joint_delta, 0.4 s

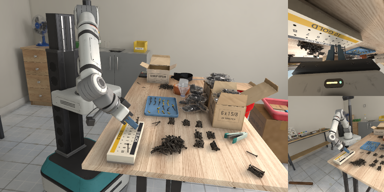R joints 43 44 84 43 73 -129, 577 -285 52, 29 62 -73, -90 43 1, 9. Torso joints 339. Base. Camera 969 -876 412, -48 81 -33, 85 52 4

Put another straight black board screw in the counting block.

R501487498484499498503 B500500500
